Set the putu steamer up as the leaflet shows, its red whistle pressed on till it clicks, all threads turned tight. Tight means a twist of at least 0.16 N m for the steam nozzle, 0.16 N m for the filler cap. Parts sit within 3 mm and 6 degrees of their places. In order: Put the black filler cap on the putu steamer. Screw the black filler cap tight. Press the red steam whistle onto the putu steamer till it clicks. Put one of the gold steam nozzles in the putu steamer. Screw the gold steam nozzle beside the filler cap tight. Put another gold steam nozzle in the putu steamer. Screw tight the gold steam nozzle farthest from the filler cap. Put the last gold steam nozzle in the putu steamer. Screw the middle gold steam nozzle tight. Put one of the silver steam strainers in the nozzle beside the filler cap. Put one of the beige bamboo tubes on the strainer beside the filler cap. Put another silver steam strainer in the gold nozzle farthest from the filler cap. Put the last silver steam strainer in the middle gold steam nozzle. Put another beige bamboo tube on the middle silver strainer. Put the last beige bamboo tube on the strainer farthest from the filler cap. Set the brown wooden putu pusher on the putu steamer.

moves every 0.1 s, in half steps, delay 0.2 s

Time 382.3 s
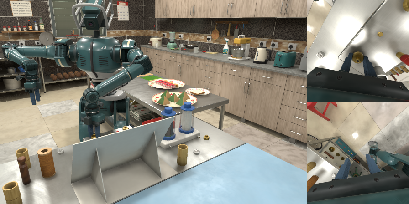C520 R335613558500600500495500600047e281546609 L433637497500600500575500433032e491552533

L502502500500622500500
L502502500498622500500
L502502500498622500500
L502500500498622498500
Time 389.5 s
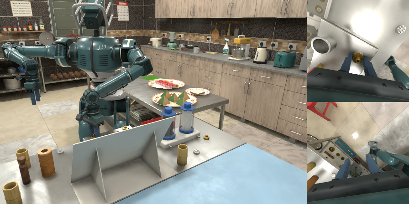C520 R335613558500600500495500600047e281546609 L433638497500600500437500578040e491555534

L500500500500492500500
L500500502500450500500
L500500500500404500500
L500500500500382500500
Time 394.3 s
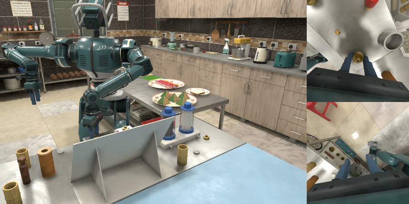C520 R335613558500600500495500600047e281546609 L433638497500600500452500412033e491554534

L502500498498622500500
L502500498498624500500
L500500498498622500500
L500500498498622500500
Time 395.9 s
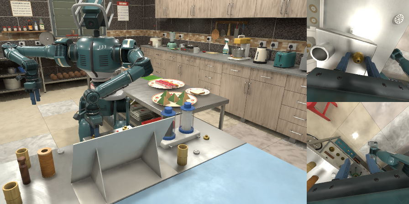C520 R335613558500600500495500600047e281546609 L433638497500600500441499581047e492556534

L512454496500460500512
L534436484500440500500
L562430472500426500500
L586434462500422500500
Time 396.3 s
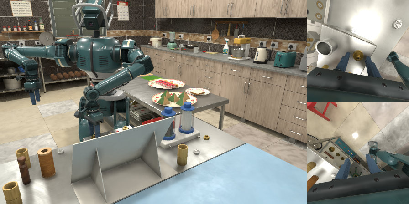C520 R335613558500600500495500600047e281546609 L435631496500600500425500566056e495550535

L598438454500420500500
L602440452502420500500
L602440454502422500500
L602440454500422500500e530470520
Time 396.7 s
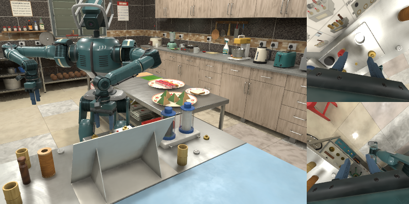C520 R335613558500600500495500600047e281546609 L453617487500600499401500514059e506544539

L608444462500418500500
L614454474500418500500
L620470493500416500500
L624484513500418500500
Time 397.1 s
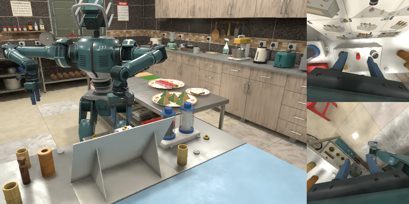C520 R335613558500600500495500600047e281546609 L475605479500600500410500456059e513539544

L624494527500420500500
L622500531502422500500
L624500533502420498500
L624500533500420498500e546500552
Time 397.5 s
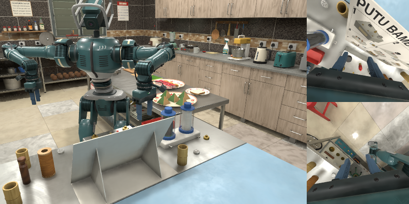C520 R335613558500600500495500600047e281546609 L501602482499600500451499413059e526540554

L624500533500422500500e540502550
L622500533500422500500e532502542
L622504535500420500500e528506536
L620506537500420500500e524510532
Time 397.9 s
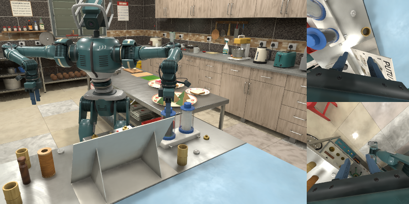C520 R335613558500600500495500600047e281546609 L528602489500600500508500400059e535540565

L612522548500418500500
L596546560500416498500
L578568568502414498500
L562580572500418500500
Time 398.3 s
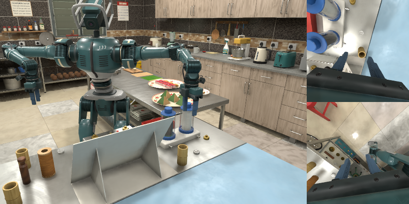C520 R335613558500600500495500600047e281546609 L552605498500600500564500423059e541544573

L556586574500420500500
L554588576500422500500
L552588576500422500500
L552588576500420500500
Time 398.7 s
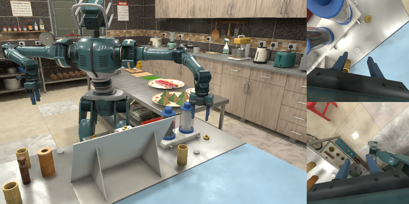C520 R335613558500600500495500600047e281546609 L566622514500600500596500473059e545550584

L550584574500422500500
L548580570500428500500
L540566558498440500500
L530546540500458498500
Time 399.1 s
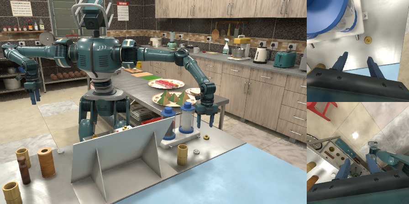C520 R335613558500600500495500600047e281546609 L577641530500600501595500530059e547553590

L516524522500476498500
L504510508
L502502502500498500500
L500500500
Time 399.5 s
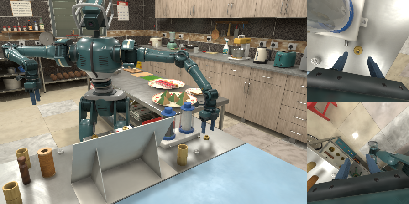C520 R335613558500600500495500600047e281546609 L582650537500600500583500555059e547554590

hold
L498504500
L496514502
L496530504
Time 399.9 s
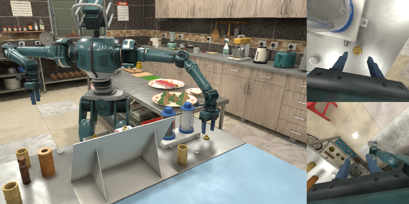C520 R335613558500600500495500600047e281546609 L582650538500600500583500555059e547555590

L496544504
L496544500
L498534500
L500520500
